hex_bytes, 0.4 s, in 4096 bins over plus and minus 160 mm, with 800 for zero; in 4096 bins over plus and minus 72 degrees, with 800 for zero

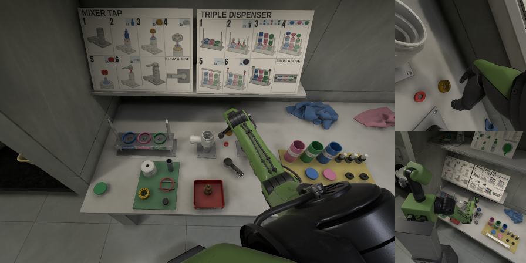R 173 710 569, 37 91 16, -34 -2 94, 33, tips 15 14 124, 15 80 126, 6 44 74, -10 40 66. Base. Head -25 53. Camera 787, 0 80 60, 100 0 0

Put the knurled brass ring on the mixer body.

8A58F48947516F7689A6F800800800800800800800800800800800800800800800800800
